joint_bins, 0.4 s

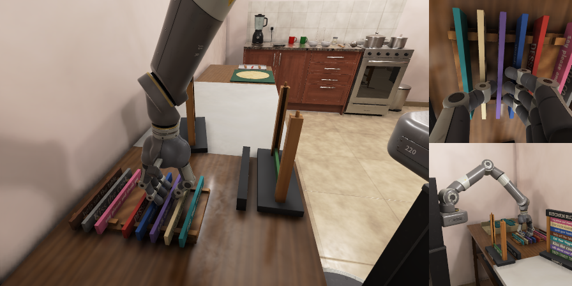R joints -3 55 -35 99 37 44 -52, 591 -231 56, 6 -2 -100, 95 -32 7, 11, tips 0 -18 175, 30 17 178, 0 16 178, -30 16 178. Torso joints 847. Base. Camera 538 224 463, -13 -85 -51, -99 15 0

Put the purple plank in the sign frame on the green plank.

129 130 129 129 133 126 124 19 128 128 128 128 128 128 128 128 128 128 128 128 128 128 128 128
